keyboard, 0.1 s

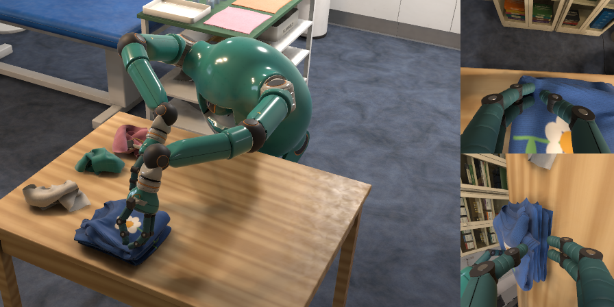R -246 1119 1516, -33 67 -66, 25 74 62, 28, tips 0 -23 146, 12 22 147, -12 23 147. L -233 1126 1289, -30 87 -40, -88 -8 47, 6, tips 0 12 146, 12 -11 146, -12 -11 147. Base. Camera 1978, 1 55 84, 100 -2 0

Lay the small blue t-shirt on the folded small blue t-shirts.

R> a1 i1 q3 j3 x1 thumb 0 -2 0
